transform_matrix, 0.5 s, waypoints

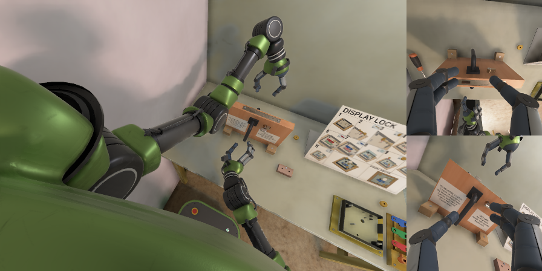R 451 20 152, 100 0 0, 0 -75 67, 55, tips 0 -37 145, 12 36 146, -12 36 147. L 684 22 279, -9 -4 -100, -2 -100 4, 55, tips 0 37 146, 12 -35 146, -12 -36 146. Base. Camera 92 29 825, 43 22 -88, 46 -89 0
right matrix: 0.002 0.002 1.000 0.451 0.666 -0.746 0.000 0.020 0.746 0.666 -0.003 0.152; gripper: 0.055; thumb: 0.000 -0.037 0.145; index: 0.012 0.036 0.146; middle: -0.012 0.036 0.147
left matrix: 0.996 -0.022 -0.085 0.684 -0.026 -0.999 -0.041 0.022 -0.084 0.043 -0.995 0.279; gripper: 0.055; thumb: 0.000 0.037 0.146; index: 0.012 -0.035 0.146; middle: -0.012 -0.036 0.146
base: 0.000 0.000 0.000

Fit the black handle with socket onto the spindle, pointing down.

right matrix: -0.002 -0.002 1.000 0.450 0.672 -0.740 -0.001 0.022 0.740 0.672 0.003 0.152; gripper: 0.056; middle: -0.012 0.036 0.146
left matrix: 0.996 -0.022 -0.086 0.684 -0.026 -0.999 -0.042 0.022 -0.085 0.044 -0.995 0.283; thumb: 0.000 0.037 0.145; index: 0.012 -0.036 0.146; middle: -0.012 -0.035 0.147
